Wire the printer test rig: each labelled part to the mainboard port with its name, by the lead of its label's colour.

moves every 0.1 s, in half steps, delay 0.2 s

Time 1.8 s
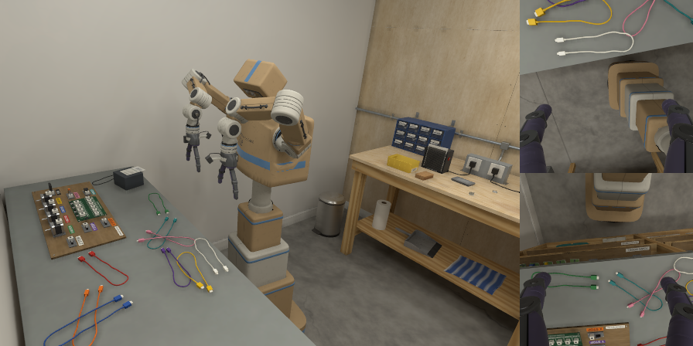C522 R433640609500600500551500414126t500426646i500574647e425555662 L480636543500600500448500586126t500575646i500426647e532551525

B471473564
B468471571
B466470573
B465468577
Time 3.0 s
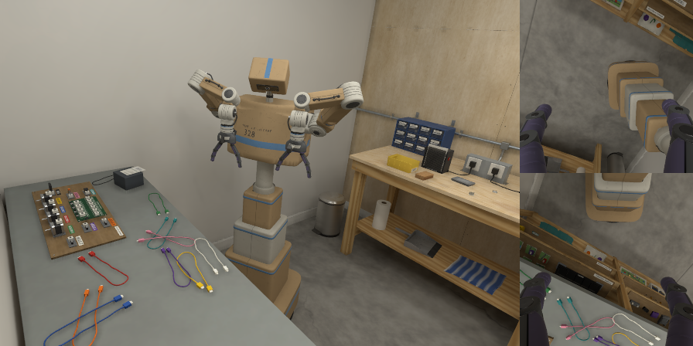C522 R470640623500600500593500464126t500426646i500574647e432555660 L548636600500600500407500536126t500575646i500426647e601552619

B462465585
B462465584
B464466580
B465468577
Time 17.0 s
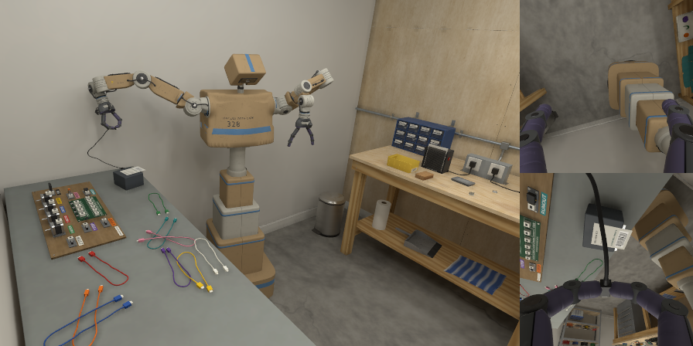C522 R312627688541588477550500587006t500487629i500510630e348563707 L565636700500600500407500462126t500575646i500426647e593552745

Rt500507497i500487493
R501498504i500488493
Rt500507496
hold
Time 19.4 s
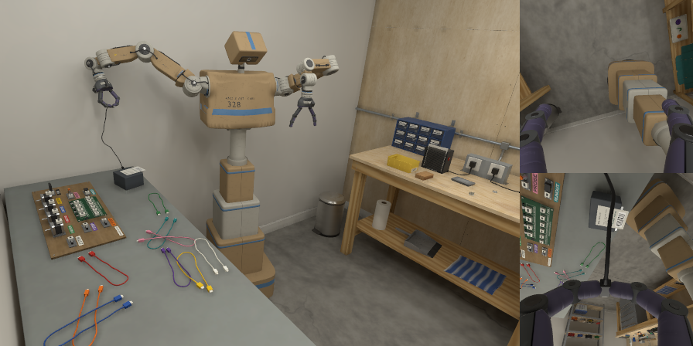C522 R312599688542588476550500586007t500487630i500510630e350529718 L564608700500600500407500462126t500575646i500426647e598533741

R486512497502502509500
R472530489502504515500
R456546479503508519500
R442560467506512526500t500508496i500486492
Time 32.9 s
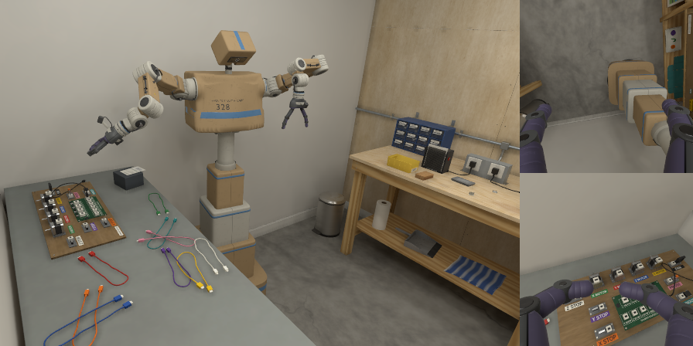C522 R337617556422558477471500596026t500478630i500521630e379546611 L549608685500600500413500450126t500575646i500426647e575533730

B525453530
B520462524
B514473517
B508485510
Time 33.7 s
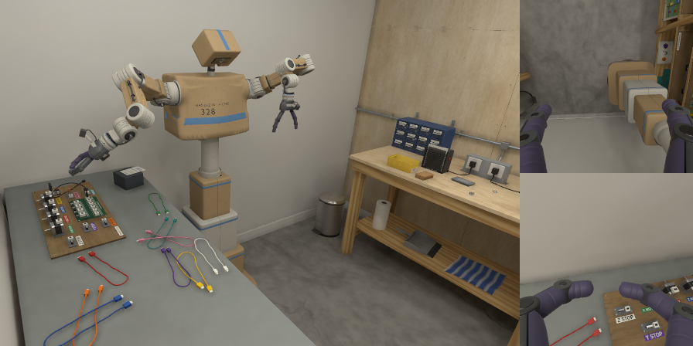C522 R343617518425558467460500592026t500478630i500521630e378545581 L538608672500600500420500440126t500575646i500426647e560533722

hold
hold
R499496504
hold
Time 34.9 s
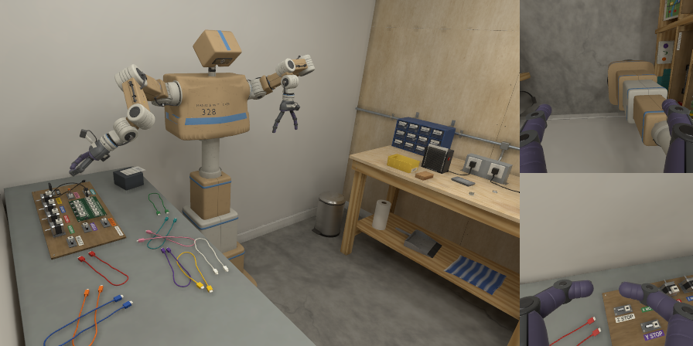C522 R342619518425558468460500592026t500478630i500521630e379548581 L538611672500600500420500440126t500575646i500426647e560536720

R499546504e515546498 L499548504e503548495
R499546504e513546497 L499548504e501548494
R499540504e511544499 L499542504e501544496
R501536504e510542500 L499538504e499542498
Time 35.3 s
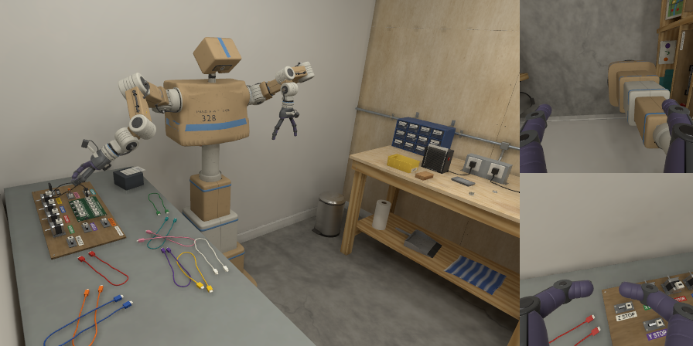C522 R342629518425558468460500592026t500478630i500521630e381557581 L538621672500600500420500440126t500575646i500426647e560546720

R501540504e511544499 L499542504e499544498
R501538504e511546499 L499542504e499544496
R499538504e509544498 L501540504e501544496
R499538504e509544498 L501540504e501544496
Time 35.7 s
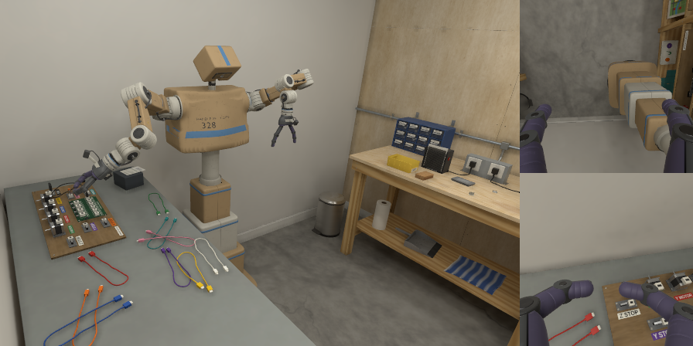C522 R342639519425558468460500592026t500478630i500521630e382565581 L538630672500600500420500440126t500575646i500426647e560555720

R501540504e509544498 L499542504e501544496
R501536504e509542498 L499538504e499540496
R499536504e509542498 L499536504e499540496
R499532504e508540500 L500534502e499540496
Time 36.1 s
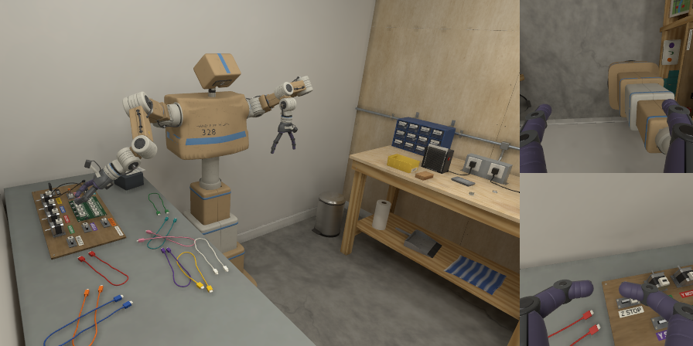C522 R342648519425558467460500592026t500478630i500521630e383574581 L538639672500600500420500440126t500575646i500426647e560564720

R499538504e511544499 L500540502e499544496
R501540502e511546499 L501544504e501546496
R501538502e511544499 L501542504e501544496
R501532504e508540500 L499534504e499540498
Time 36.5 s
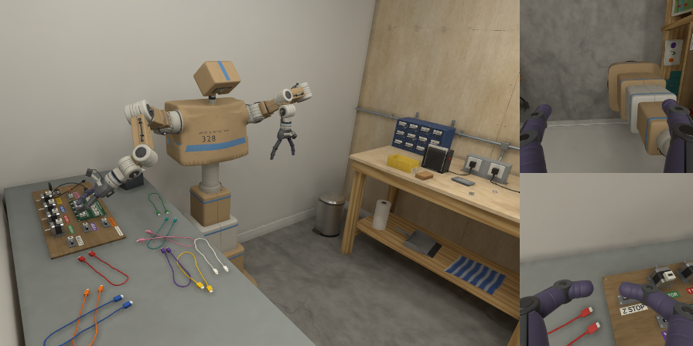C522 R342656519425558468460500592026t500478630i500521630e384582581 L538647672500600500420500440126t500575646i500426647e560573720

R499522504e508532502 L500522502e496532499
Re508520500 L499512504
R499500504
hold
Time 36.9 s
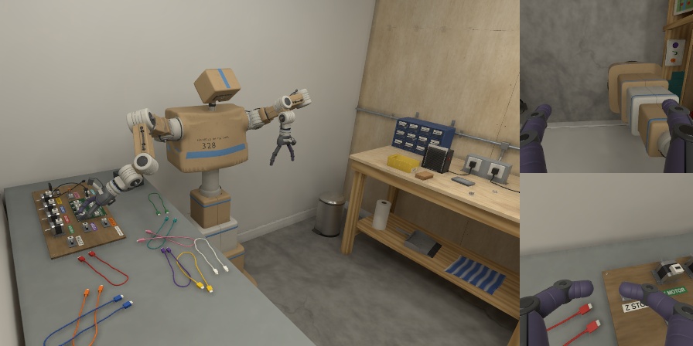C522 R342663519425558468460500592026t500478630i500521630e385588582 L538654672500600500420500440126t500575646i500426647e560579720

hold
hold
hold
R490496506499502498500
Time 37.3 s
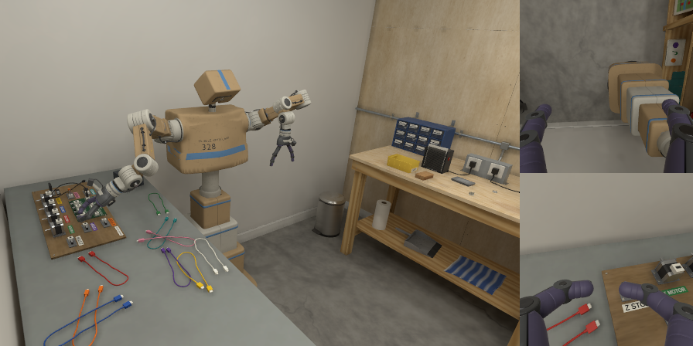C522 R342663519425558468460500592026t500478630i500521630e385587582 L538654672500600500420500440126t500575646i500426647e560579720

R479496509495506495500e477502501
R454500518492512490500e450502504
R434502525491518485500e435502506
R418500539495524486500
R412496554498528491500
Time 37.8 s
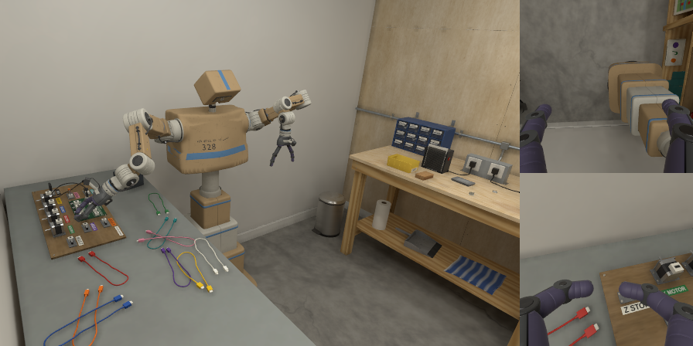C522 R336663521427561470466505594026t500478630i500521630e375587583 L538654672500600500420500440126t500575646i500426647e560579720

R417486568502530499500
R426478581505532503500
R436478591508534508500e494490507
R441484597510536511500e510490502
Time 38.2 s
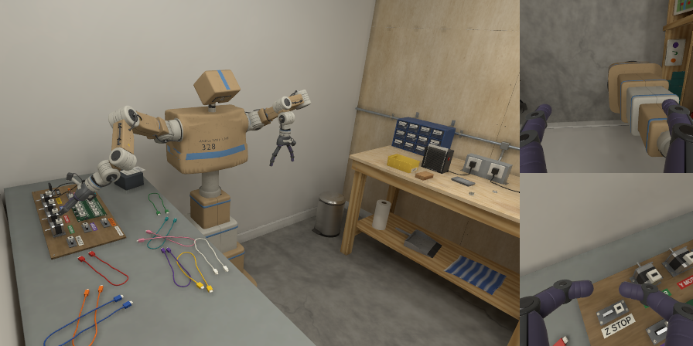C522 R318662532425565484486507599026t500478630i500521630e364585586 L538654672500600500420500440126t500575646i500426647e560579720

R443488597510536509500e510492500
R444492601509536504500e495494505
R450498603507536498500e478492513
R455504606504536493500e473490518
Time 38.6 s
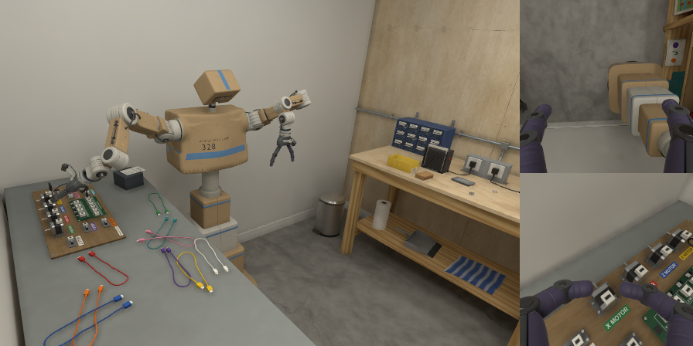C522 R305660552421560508510501599026t500478630i500521630e363583588 L538654672500600500420500440126t500575646i500426647e560579720

R469518608502538490500e467496518
R482530607500538490500e468502515
R494542606498538491500e470506511
R503550604498540493500
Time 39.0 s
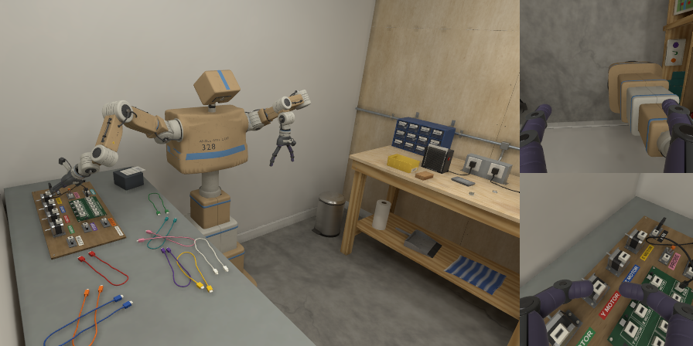C522 R297663574429564529536497593026t500478630i500521630e356581592 L538654672500600500420500440126t500575646i500426647e560579720

R513554604497542497500
R518554601496544501500
R522552596497542503500
R521552592497538503500
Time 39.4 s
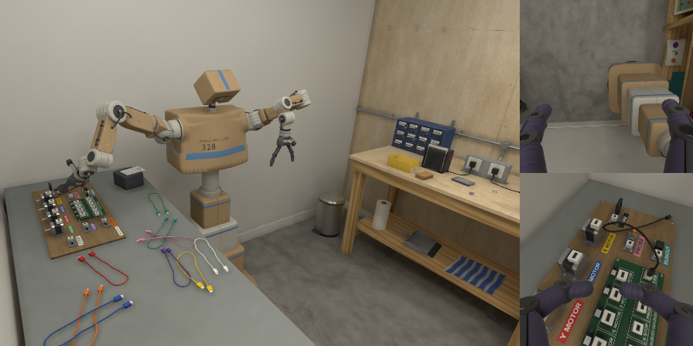C522 R299674596442567546561497579026t500478630i500521630e347585596 L538654672500600500420500440126t500575646i500426647e560579720

R514552576500530502500
R506550557500520500500
R498538534
R495524519
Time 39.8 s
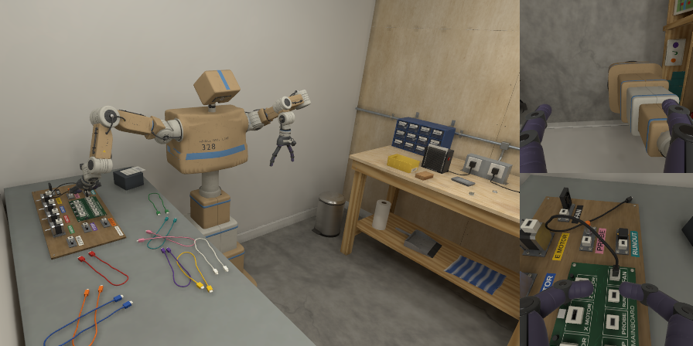C522 R302686613454567558578500562026t500478630i500521630e340592597 L538654672500600500420500440126t500575646i500426647e560579720

R498510510500500500500
hold
hold
hold
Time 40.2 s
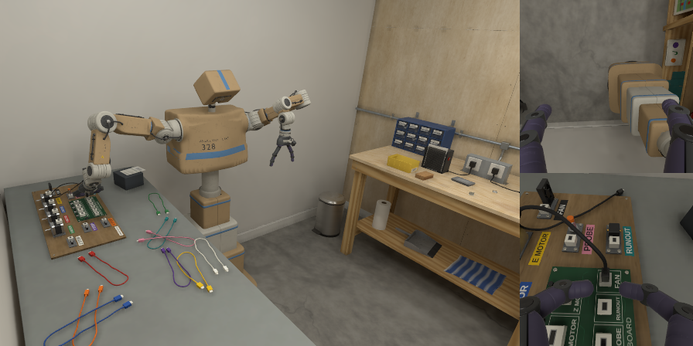C522 R302691616455567559580500560026t500478630i500521630e339595597 L538654672500600500420500440126t500575646i500426647e560579720

hold
hold
R500498502
R500498500
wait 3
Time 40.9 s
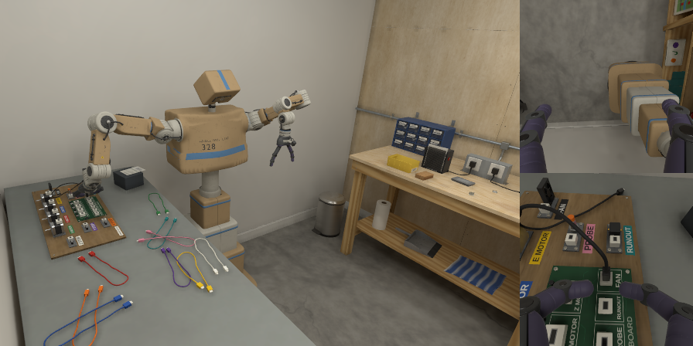C522 R302691616455567559580500560026t500478630i500521630e339595597 L538654672500600500420500440126t500575646i500426647e560579720

R495506513
R488512522
R486512523
R487508519
R492502515
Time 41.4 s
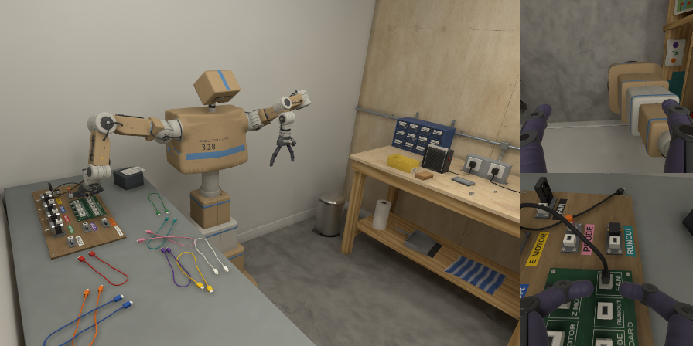C522 R300693618455567559580500560026t500478630i500521630e338597598 L538654672500600500420500440126t500575646i500426647e560579720

R496498509
hold
R499498504
R499498504
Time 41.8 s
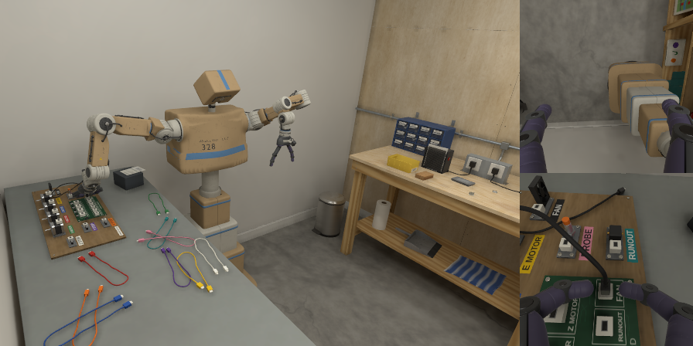C522 R298694620455567559580500560026t500478630i500521630e337597598 L538654672500600500420500440126t500575646i500426647e560579720

hold
Rt500505500i500495500
hold
Rt500505500i500495500
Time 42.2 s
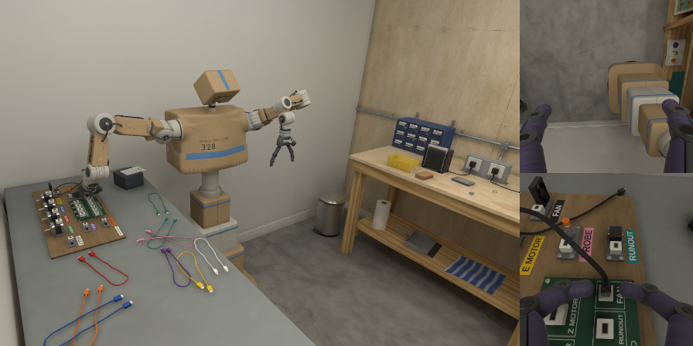C522 R298694620455567559580500560024t500479630i500520630e337597598 L538654672500600500420500440126t500575646i500426647e560579720

Ri500495500
Rt500502500i500495500
Rt500502500i500495500
Rt500503500i500495500
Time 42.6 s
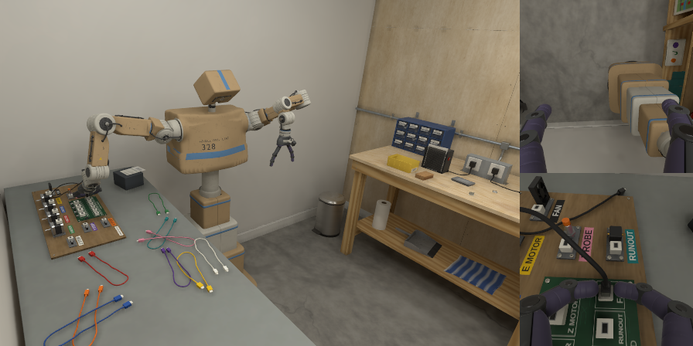C522 R298694620455567559580500560013t500484630i500514630e337597598 L538654672500600500420500440126t500575646i500426647e560579720

Rt500504500i500495500
Rt500504500i500501500
Rt500501499i500495497
Rt500507495i500485491
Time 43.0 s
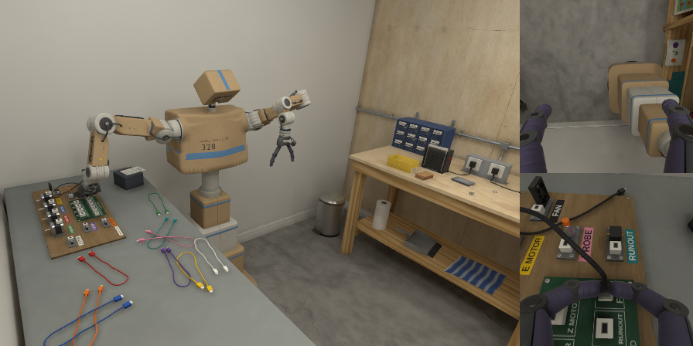C522 R298694620455567559580500560007t500487630i500511631e337597598 L538654672500600500420500440126t500575646i500426647e560579720

Rt500512491i500477484
Rt500514490i500476482
Rt500515490i500475482
hold
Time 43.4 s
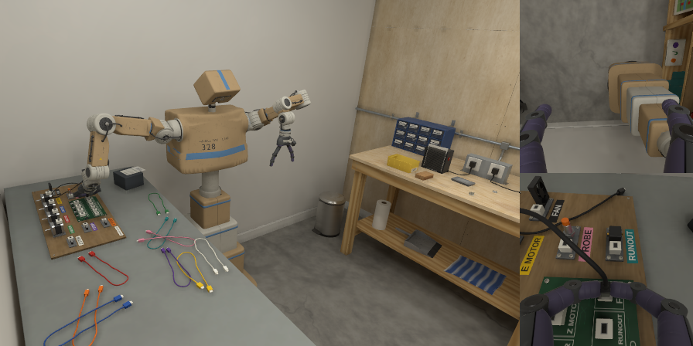C522 R298694621455567559580500560005t500488629i500510630e337597598 L538654672500600500420500440126t500575646i500426647e560579720

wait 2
R500494502
R500490502
R500486502
R500482502500502502500
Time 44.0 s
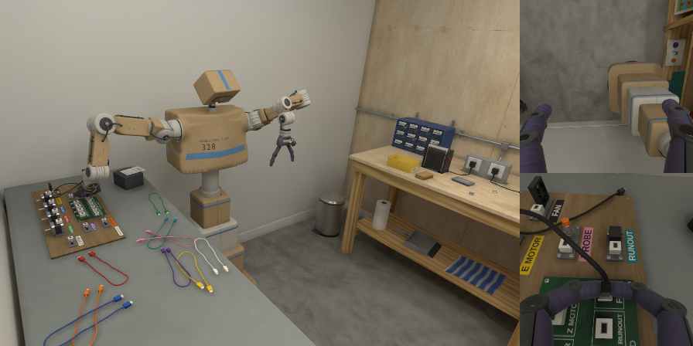C522 R298694621455567559580499560004t500489629i500510631e337596598 L538654672500600500420500440126t500575646i500426647e560579720

R500476502
R500474502
R499474504
R501470504
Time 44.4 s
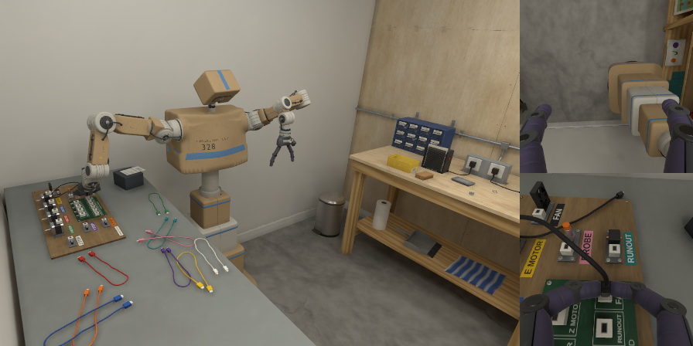C522 R298691620455567560580500560004t500488629i500509631e338593599 L538654672500600500420500440126t500575646i500426647e560579720

R499448504
R494424500501502502500
R488402499505506503500
R483392496509508504500
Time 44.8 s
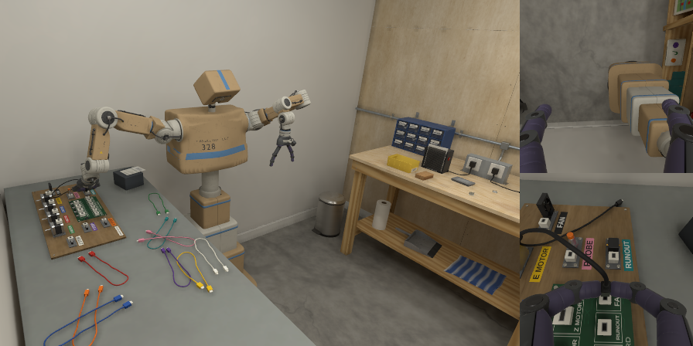C522 R298683620455567560580500560004t500488629i500509631e341585600 L538654672500600500420500440126t500575646i500426647e560579720

R478386497509510504500
R474386498507510504500
R461388499504510507500
R447396499502508509500
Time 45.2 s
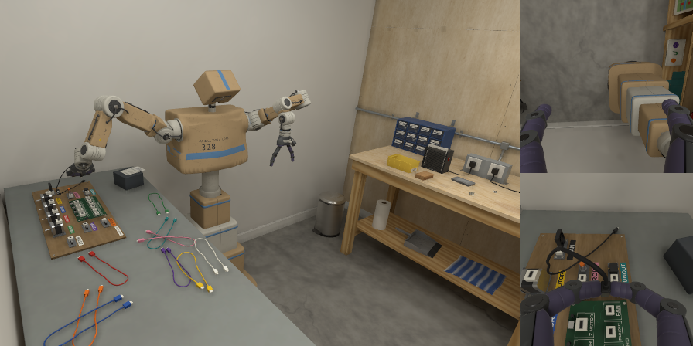C522 R294660619457562565583500555004t500488629i500509631e348574602 L538654672500600500420500440126t500575646i500426647e560579720

R434404500500504510500
R428408501497500512500
R431414504497498512500
R436428507497496512500
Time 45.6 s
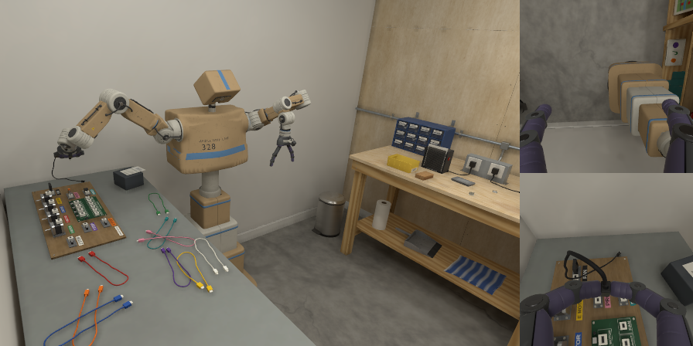C522 R282639618457560568586504551004t500488629i500509631e352572602 L538654672500600500420500440126t500575646i500426647e560579720

R441470514497496505500
R445518521496496499500
R446562528498494493500
R450588529499494489500
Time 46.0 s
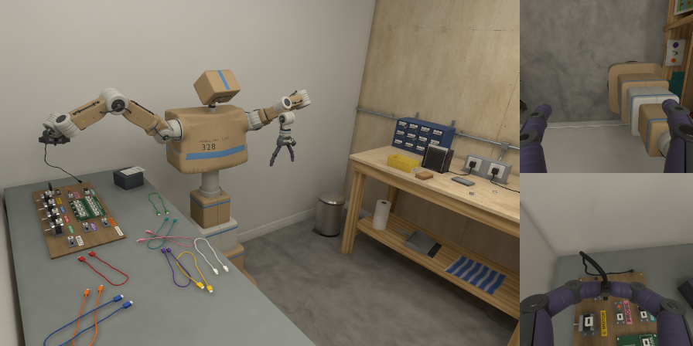C522 R269629620453560565585510552004t500488629i500509631e348574603 L538654672500600500420500440126t500575646i500426647e560579720

R453604530499494489500
R456606528496494491500
R460608527496494493500
R465610526498492493500i500475480
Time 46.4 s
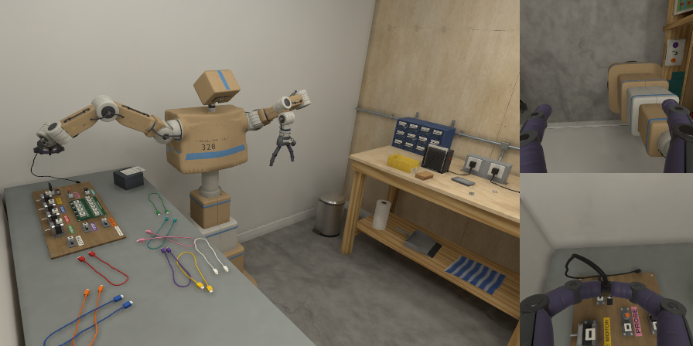C522 R258648625455563563583504555004t500488629i500509631e336585605 L538654672500600500420500440126t500575646i500426647e560579720

R470608521499492496500
R477604517499494496500
R485596513499496498500
R492578508498496500500
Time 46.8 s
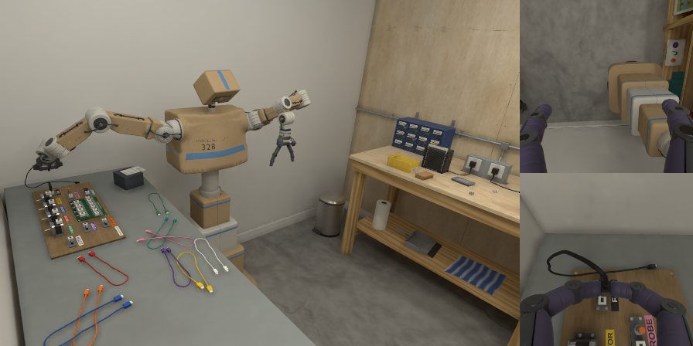C522 R251671630456566561581500559004t500488629i500509631e328601607 L538654672500600500420500440126t500575646i500426647e560579720

R499554506
R501534504
R501514502
hold
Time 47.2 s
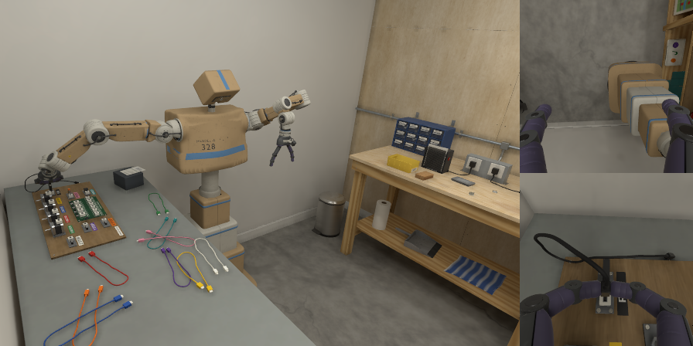C522 R249686631455567559580500560004t500488629i500509631e327610607 L538654672500600500420500440126t500575646i500426647e560579720

hold
hold
R501508502500500500500
R501520502
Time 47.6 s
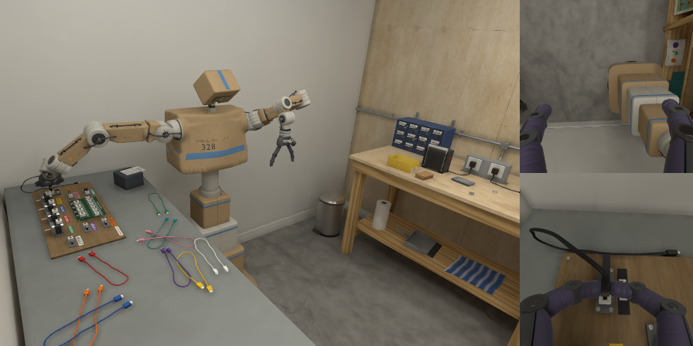C522 R249688630455567559580500560004t500488629i500509631e327610607 L538654672500600500420500440126t500575646i500426647e560579720

R501520504
R501512504
R501506502
R501502502
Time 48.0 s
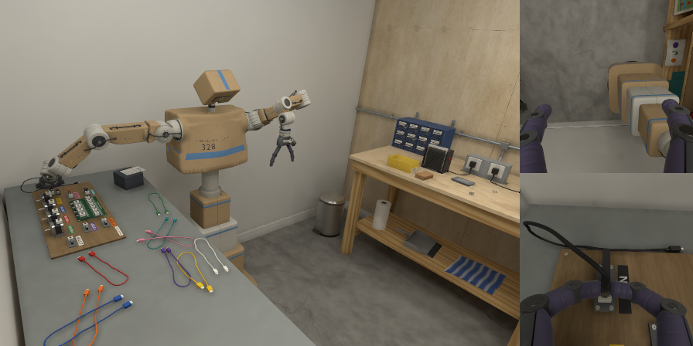C522 R249691631455567559580500560004t500488629i500509631e326614607 L538654672500600500420500440126t500575646i500426647e560579720

R499502504
R499502504
R501502502
R501504502
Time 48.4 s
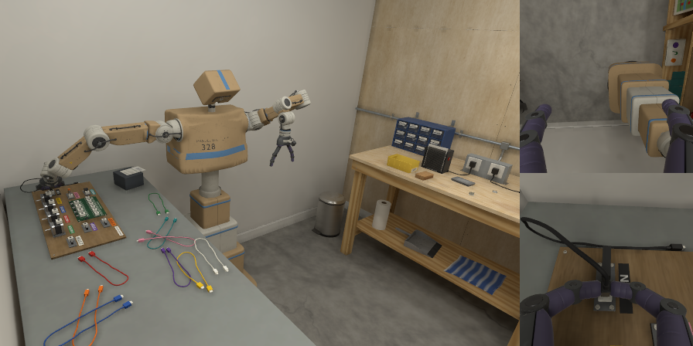C522 R249693631455567559580500560004t500489629i500509631e326615607 L538654672500600500420500440126t500575646i500426647e560579720

R500506502
R499506504499500498500
R499506504497500497500
R499508504495500497500
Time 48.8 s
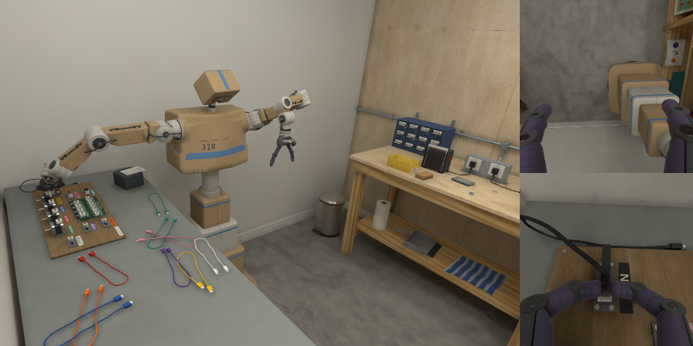C522 R249693631455567559580500560004t500489629i500510631e326616607 L538654672500600500420500440126t500575646i500426647e560579720

hold
hold
hold
R501508502499500498500
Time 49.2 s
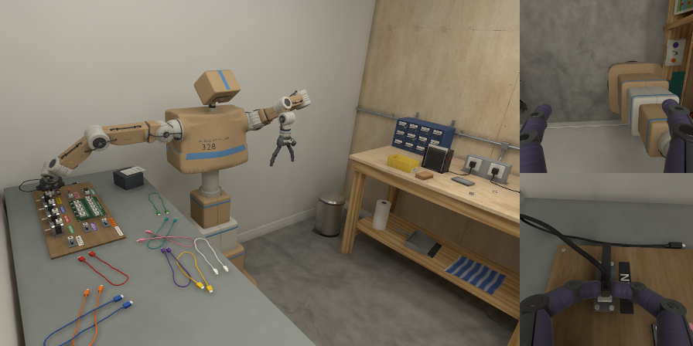C522 R249694631456569558580500560004t500488629i500510631e326615607 L538654672500600500420500440126t500575646i500426647e560579720

R500510502497500497500
R500512502497500497500
R499514504497500497500
R500514502495500495500
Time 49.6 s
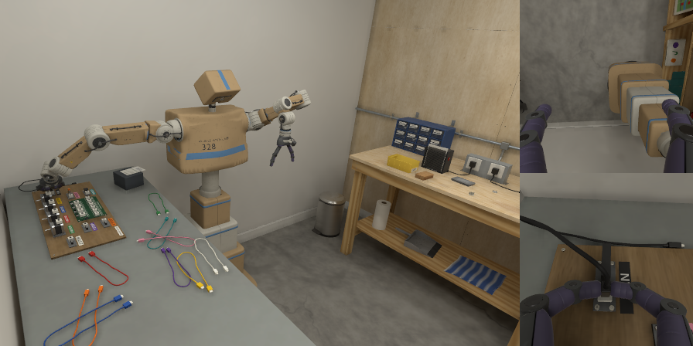C522 R249694631457570557580500560004t500489629i500510631e326614607 L538654672500600500420500440126t500575646i500426647e560579720

R500514502
R500514502495500497500
R499516504
R500516502497498495500
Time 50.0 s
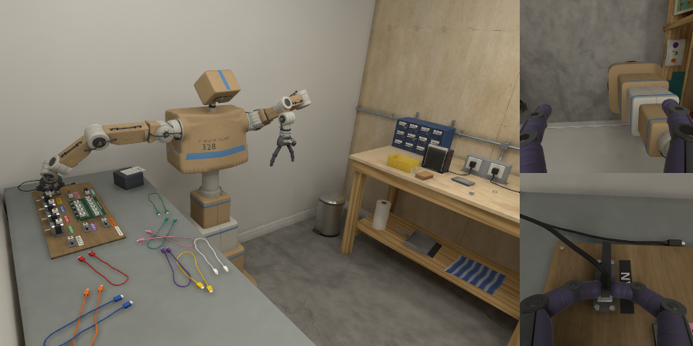C522 R249695631458572555580500560004t500488629i500510630e326614607 L538654672500600500420500440126t500575646i500426647e560579720

hold
hold
R501508502t500513492i500477483
R501502502t500506497i500488494
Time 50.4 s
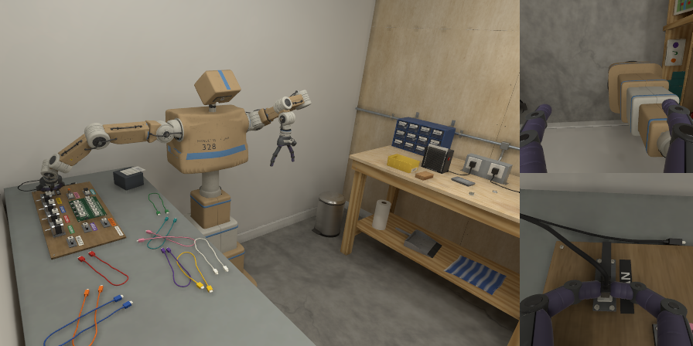C522 R249695631459574554580500560005t500488629i500510630e326613608 L539654672500600500420500440126t500575646i500426647e560579720

R500500502500500500500t500499500i500500501
R500500500t500497500i500502500
R505498497t500495500i500504500
R510492492t500491500i500511499
